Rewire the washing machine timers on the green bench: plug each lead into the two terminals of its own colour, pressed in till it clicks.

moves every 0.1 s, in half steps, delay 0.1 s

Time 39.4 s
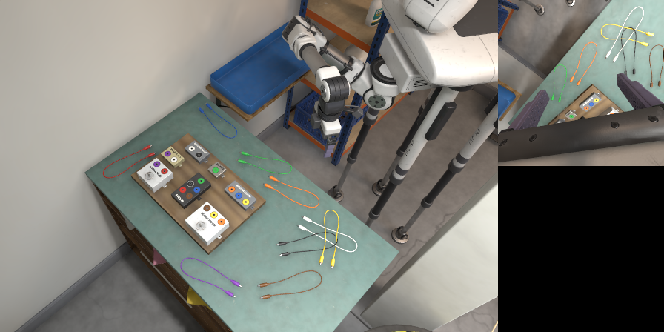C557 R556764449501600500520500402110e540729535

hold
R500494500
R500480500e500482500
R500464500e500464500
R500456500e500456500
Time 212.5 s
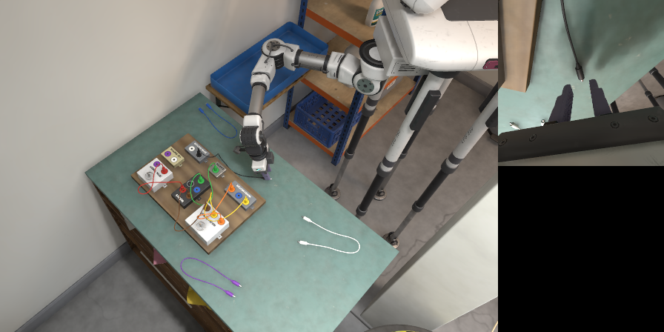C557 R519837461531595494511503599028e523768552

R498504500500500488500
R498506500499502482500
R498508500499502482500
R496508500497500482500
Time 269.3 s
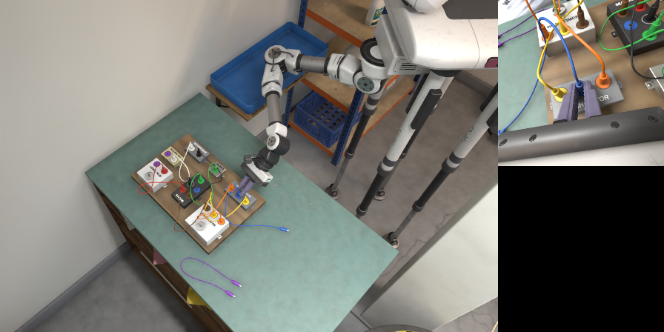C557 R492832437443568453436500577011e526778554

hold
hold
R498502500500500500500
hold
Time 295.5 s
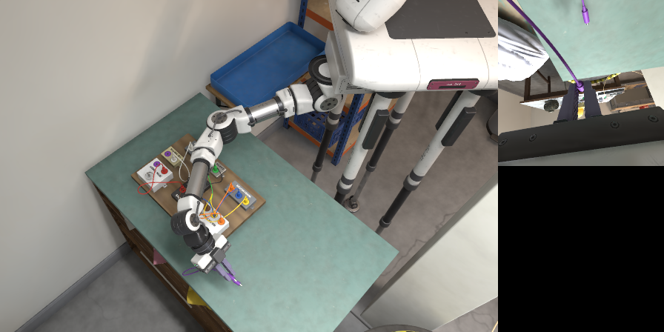C557 R488804353553574458561500579011e477766465

R508366512504514504500
R508366512504512504500e500424508
R510366510504512504500e508424504
R508366510504514504500e512420501
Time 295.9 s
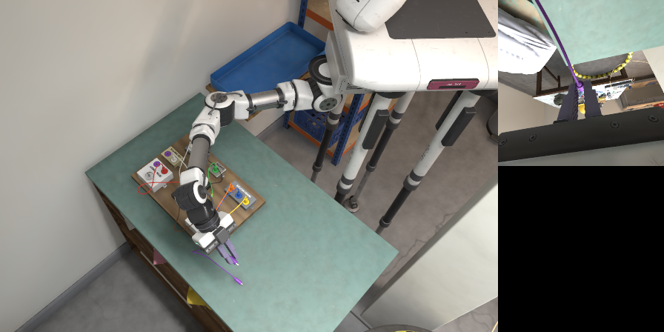C557 R489774355546577455569500572011e476749468

R508366510504514504500
R508368510504514502500
R508382508504512502500
R506400508502510502500
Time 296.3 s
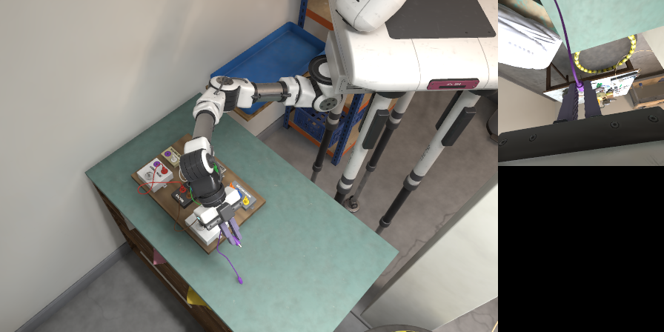C557 R491745357539580453577500564011e480731468

R504430506502508502500
R504456504
R502478500500502502500
hold
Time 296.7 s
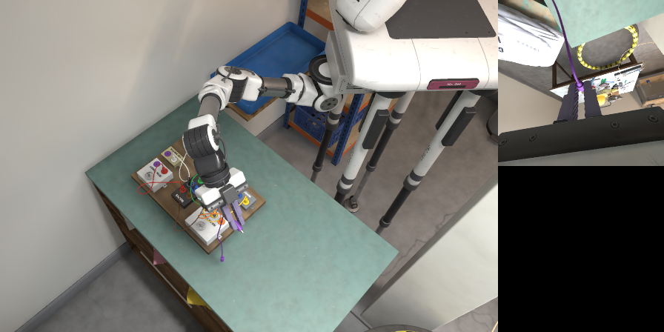C557 R492729358535581453580500560011e484720466

R498500500500500500500
hold
hold
R498502508502502500500
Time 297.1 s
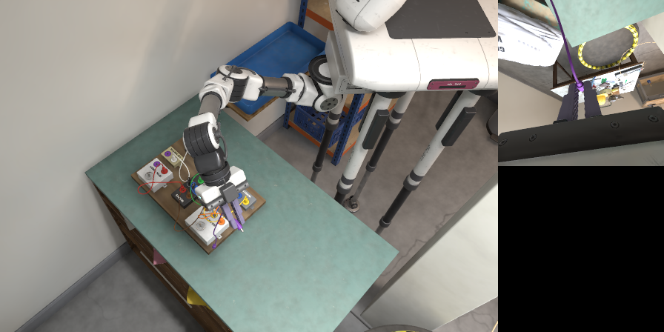C557 R492727358535581453581500559011e485720466

R495502518502504502500
R491502534504506504500
R488504549508508504500
R485504561510510506500
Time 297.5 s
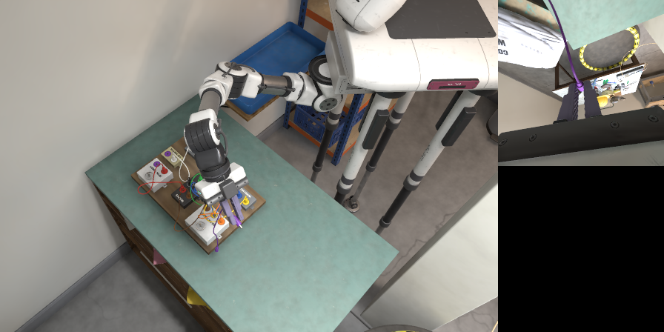C557 R491728362532582453582500557011e484719471

R483504571510512508500
R481504583510512506500e493490572
R478504595512512505500e493494578
R473504609512512505500
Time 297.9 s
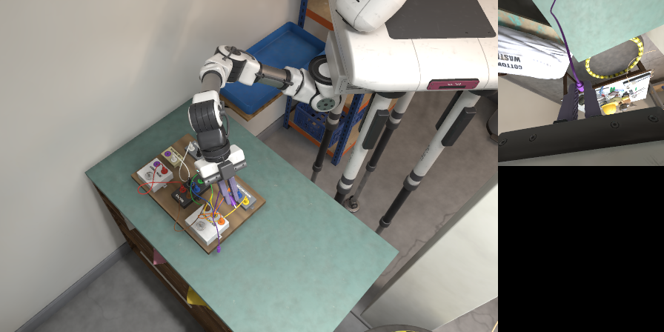C557 R488729378525587457587500550011e482716485

R469504623512512505500
R468504635512512505500
R466504644512512505500e517504613
R464504646512512503500e523510611
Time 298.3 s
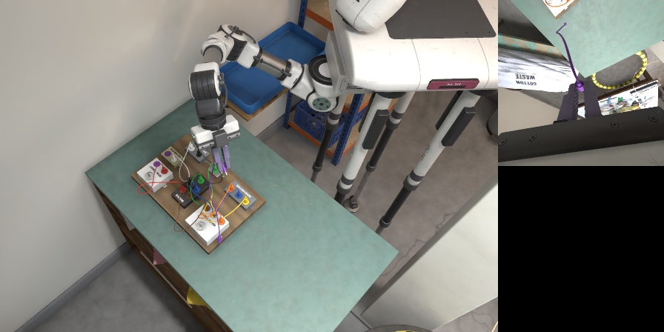C557 R481729404517591462591500541011e483715507

R464504646514512503500e530510607
R466504646514514503500e536510601
R466504646514514503500e542512596
R464502646512512503500e546514590
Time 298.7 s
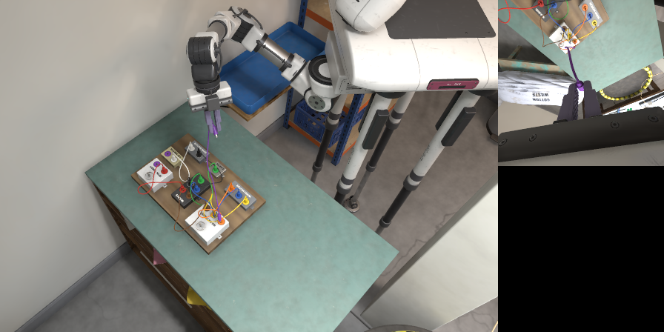C557 R474730436510594469595500532011e489717531

R464502646512512503500e547516582
R464504648514512501500e555510576
R464504646514512501500e571490571
R464502644514512501500
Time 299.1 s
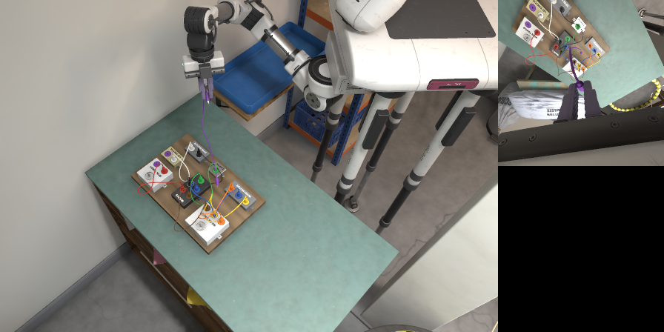C557 R467731463506597475597500523011e500720549

R466502640514512503500
R467504627512514501500
R471504613514514501500e553482528
R474504597514512501500e547476518
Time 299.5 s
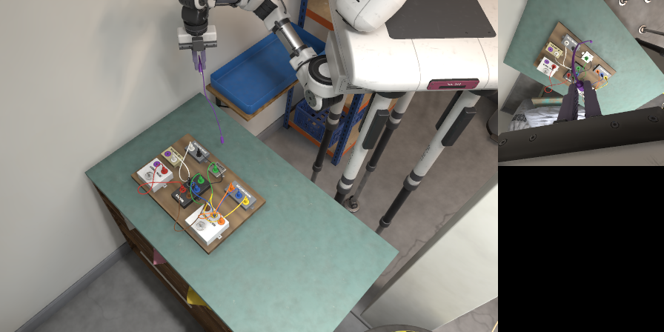C557 R459732497502599485599500513011e513720561

R479504583514512501500
R479512573514512501500
R481522565514512501500
R486546553516512501500
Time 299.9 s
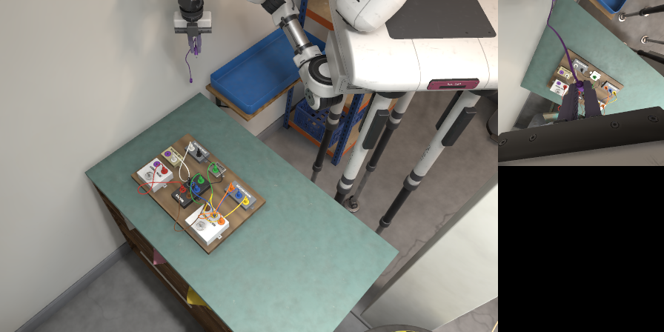C557 R455734516500600495600500504011e521716564

R492576536518510499500
R495608520518508499500
R492628504520508499500e493540516
R485628483522508499500e470534499
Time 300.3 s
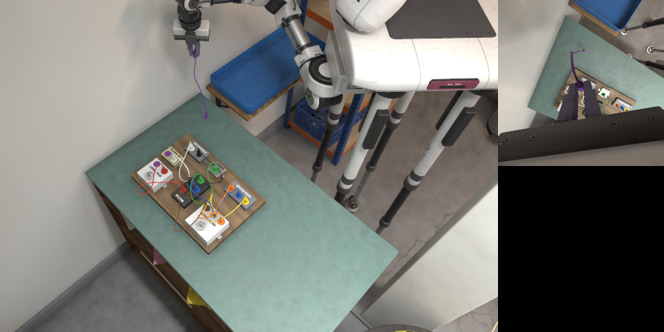C557 R453749525501600508600500496011e523720568

R474616461524508499500e445520476
R457596436528510499500e414508446
R440578414530510497500
R430564397532510497500
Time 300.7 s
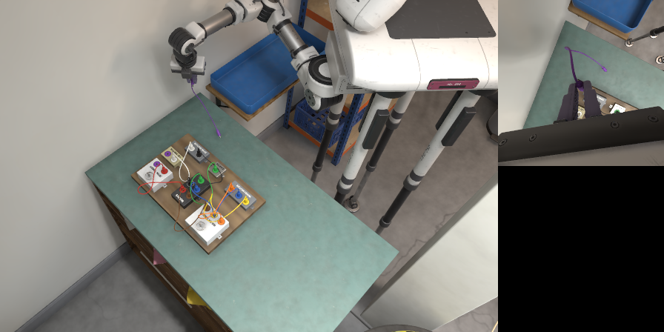C557 R447775517503596527599500489011e511725563

R425556387532510497500
R423552383534512495500e389512330
R423554385534512495500e406522314
R425556391530510495500e430536311
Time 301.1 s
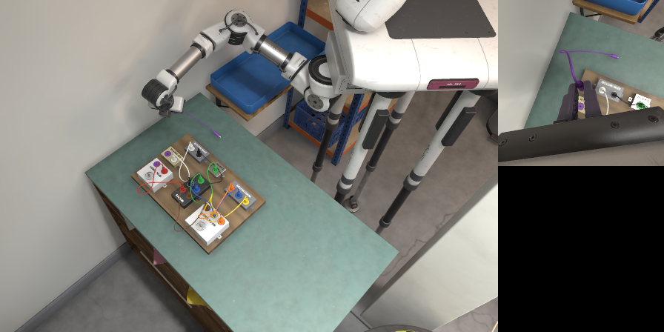C557 R433787497510588546598499482011e485728532

R434564401526508495500e450556314
R447576420522506495500e471572335
R459592440516504497500
R475594465508502500500
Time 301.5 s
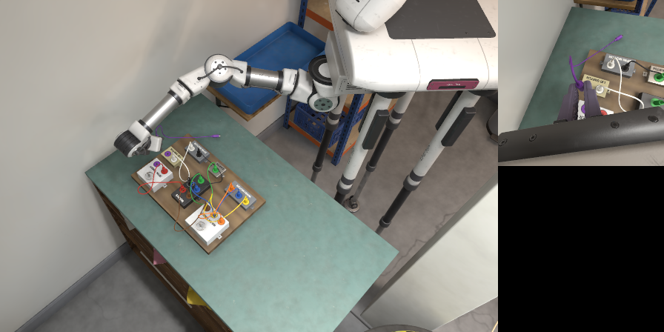C557 R417802473519574565596499473011e473739492

R489588484504500500500
R496566496
R500542500
R500518500
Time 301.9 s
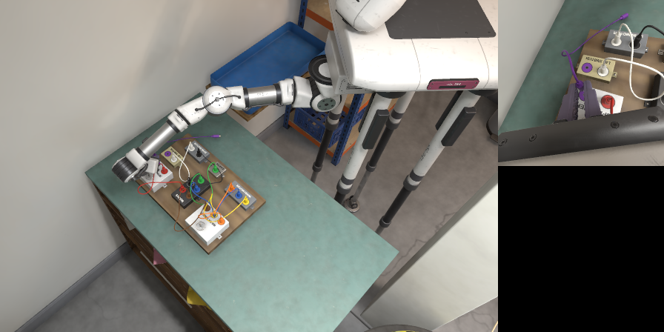C557 R414820468519570569596500472011e473755479

hold
R500500500
hold
hold
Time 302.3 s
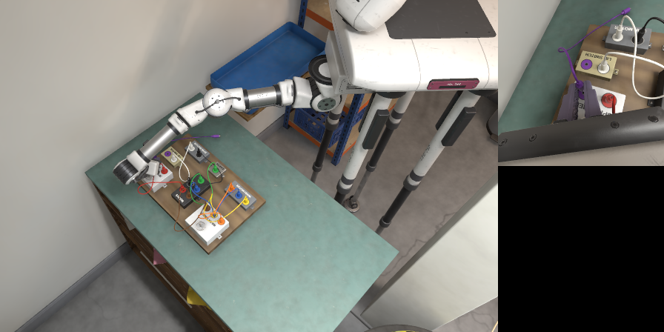C557 R414823468519571568596500473011e473756479

R500502496
R500506494
R502510494
R500510498
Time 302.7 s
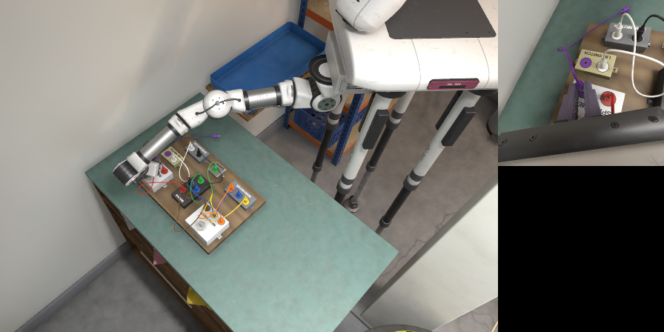C557 R414824467519571568596500472011e473757478

R500510500
R500512500
R500514500
R500518500
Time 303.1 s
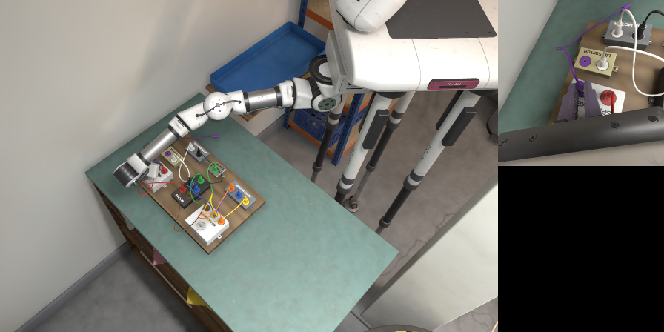C557 R414825467519570569596501472011e473758477

R500524500498500498500
R500524500
R500526500
R500532502
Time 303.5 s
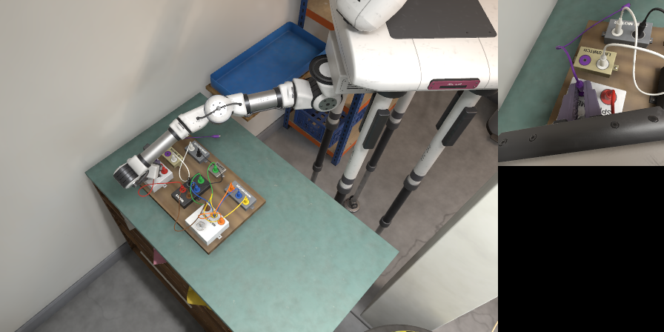C557 R414826467520570569596501472011e474760475

R500534502
R500534500
R500534500496500500500
R498502500500500500500
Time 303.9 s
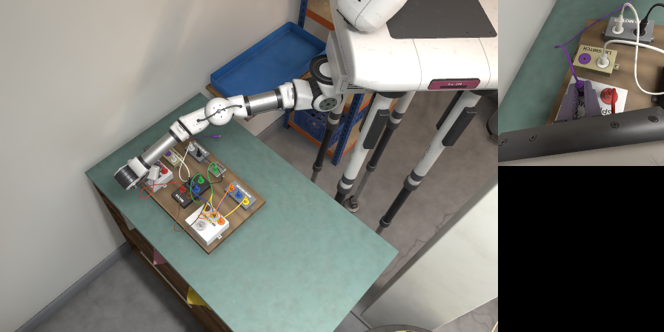C557 R414828467520569569596501472011e474762474

R500496500496500498500
R500496502496500500500
hold
hold
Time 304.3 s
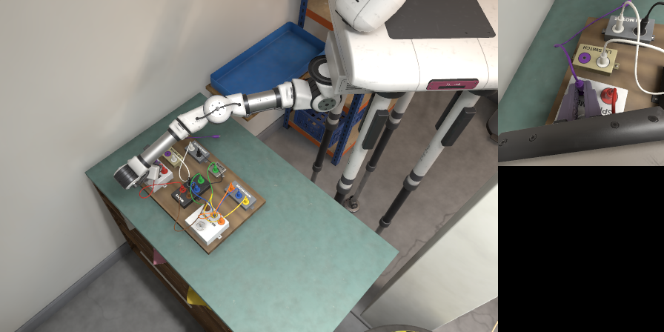C557 R414828467520570568596500472011e474761476

hold
hold
R500500500500500500500
hold
hold
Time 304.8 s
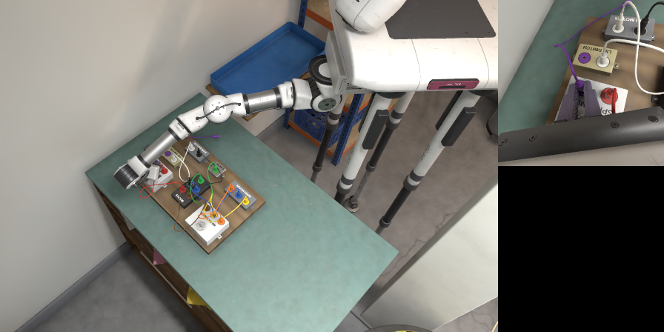C557 R414828467520570568596500472011e474760476

hold
R500500500500500500510
hold
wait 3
R500492496
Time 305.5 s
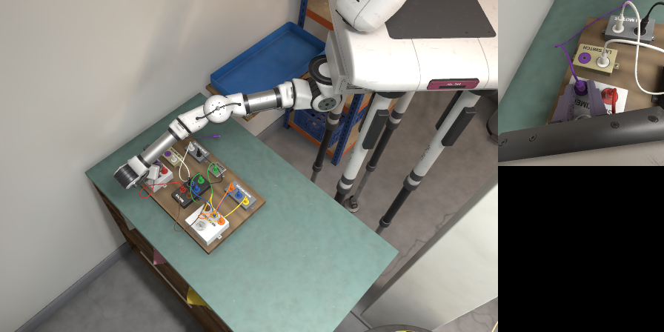C557 R414828467520570568596500472021e474760476

R498484488498500500500
R495466478494500502500
R493448472486500503500
R491426474474500507500
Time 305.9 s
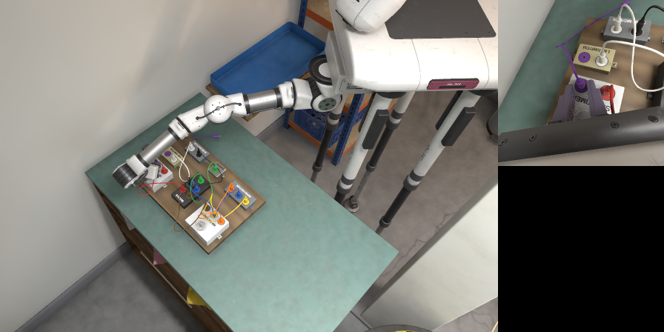C557 R413824465519572567596500472021e474758475

R489408482462498512507
R488406500452488512500
R485418519450476510500
R486444543456460506500
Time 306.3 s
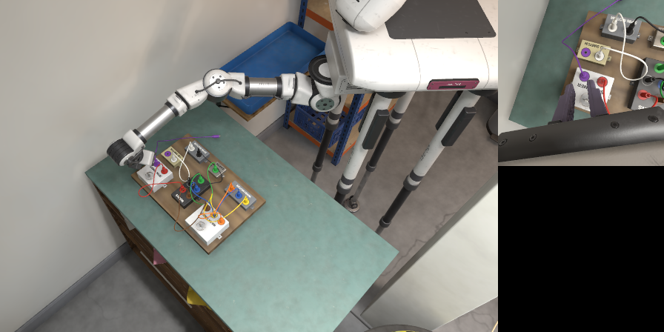C557 R411808461513585550597500474021e473741491

R493470560464446501500
R509488572472438499500
R527496575476432497500
R547500574478430493500
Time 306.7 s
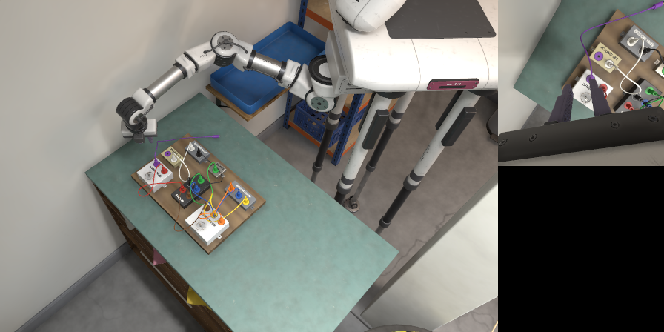C557 R410798473497598522599500513028e479731520

R565502571480430489500
R579502567481430487500
R587500562483430485500
R592500556485430483500
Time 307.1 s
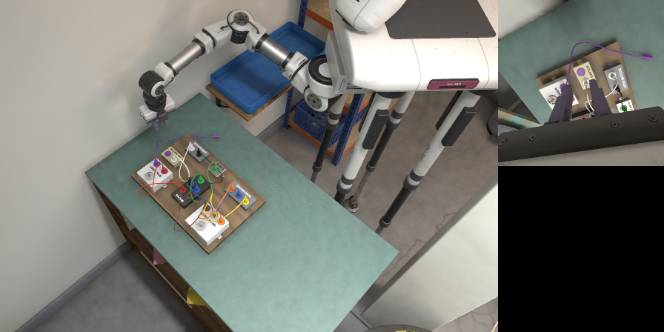C557 R423798489497600504579500562028e492731546

R596502554487430481500
R600502552491430478500
R602502550493430476500
R598506546497434476500
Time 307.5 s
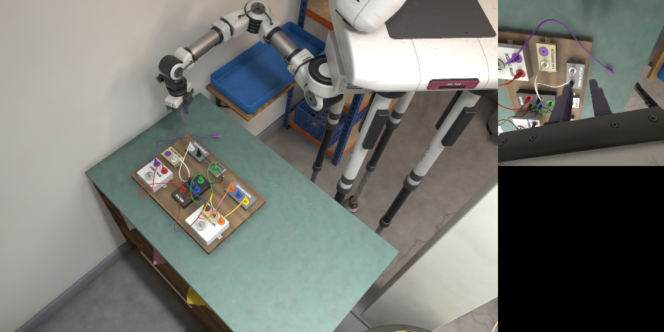C557 R444798500510599496537500593028e506735562

R592516542499438476500e533522531
R576536535501448480500
R555562526501460484500
R533592515502476490500
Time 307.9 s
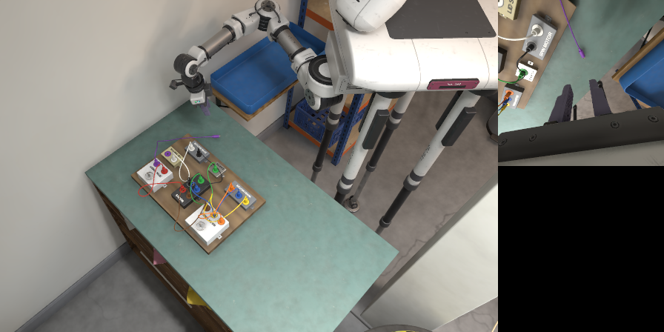C557 R463802509526597502492500600028e514739569

R514614505502488494500
R504616500
R500604500500498500500
R500578500
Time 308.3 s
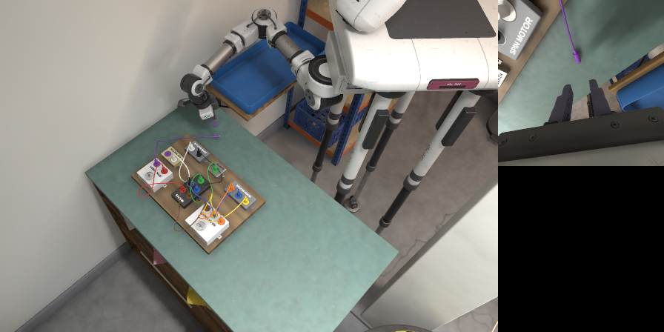C557 R468821511531595506480500598028e512750570

R500552500
R500528500
R500510500
hold
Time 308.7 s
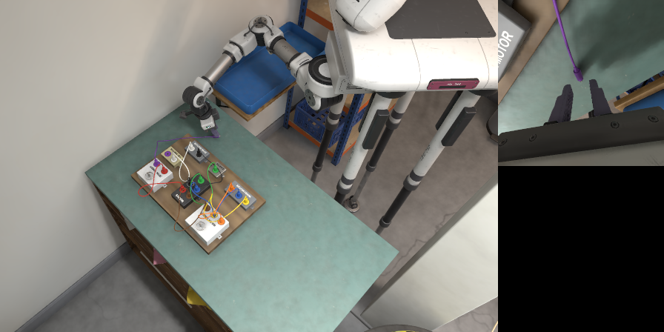C557 R468837511530595506479500598028e511756570

hold
R498500500500498498500
R498504500502498494500
R498508498504500490500
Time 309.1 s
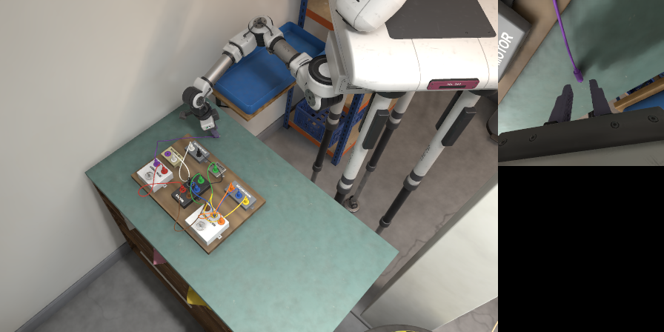C557 R468837511531595507478500598028e511756569

R498510498503500488500
R498510498501498488500
R500508498501498488500
R500508498503498488500
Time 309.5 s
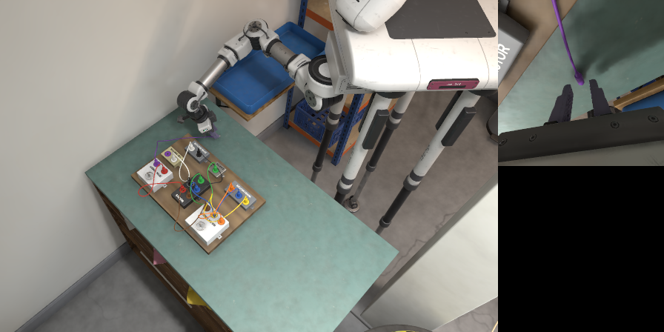C557 R467839511540591509477501597028e507758566

R498508498503500488500
R498510500502500492500
R500510500
R500510500
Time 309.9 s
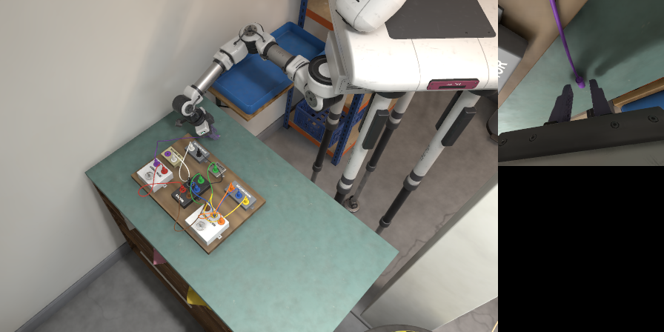C557 R467841511546588510477500597028e503760563

R500510500e500510500
Re502510500
hold
hold
